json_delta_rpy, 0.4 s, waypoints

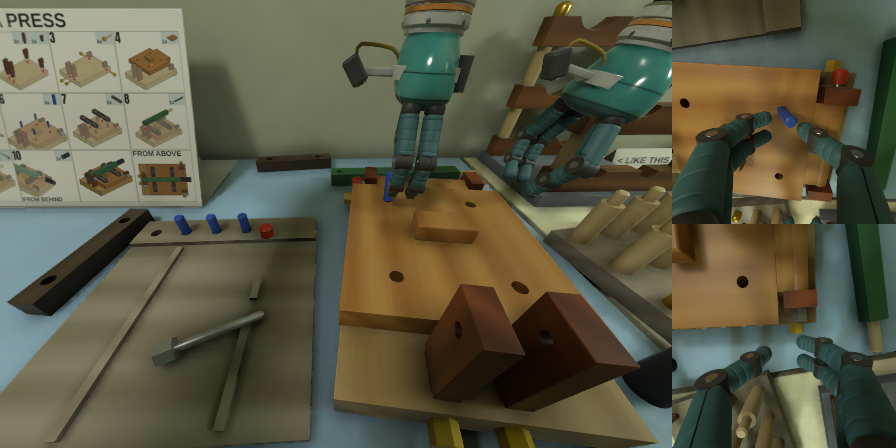R 479 -272 88, 3 26 -97, 99 -11 0, 27, tips 0 -22 146, 12 22 147, -12 22 146. L 459 -86 97, -8 4 -100, 99 -11 -8, 27, tips 0 23 146, 12 -21 147, -12 -21 147. Base. Head 0 40. Camera 193 0 242, 77 0 -64, 0 -100 0

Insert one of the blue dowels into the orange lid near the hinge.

{"right": {"position": {"x": -0.3, "y": 0.3, "z": 0.1}, "rotation": {"roll": 0.2, "pitch": 0.0, "yaw": 0.2}, "grip": 0.23, "thumb": {"thumb_x": 0.0, "thumb_y": -0.2, "thumb_z": 0.1}, "index": {"index_x": 0.0, "index_y": -0.4, "index_z": -0.1}, "middle": {"middle_x": 0.0, "middle_y": -0.1, "middle_z": 0.4}}, "left": {"position": {"x": 8.4, "y": 8.7, "z": 0.3}, "rotation": {"roll": 0.0, "pitch": -0.1, "yaw": -0.1}, "thumb": {"thumb_x": 0.0, "thumb_y": -0.1, "thumb_z": 0.1}, "index": {"index_x": 0.0, "index_y": -0.1, "index_z": 0.6}, "middle": {"middle_x": 0.0, "middle_y": -0.3, "middle_z": 0.0}}, "base": {"forward": -0.2, "left": -0.3, "turn_left": 0.0}, "head": {"pan": 0.1, "tilt": 0.0}}
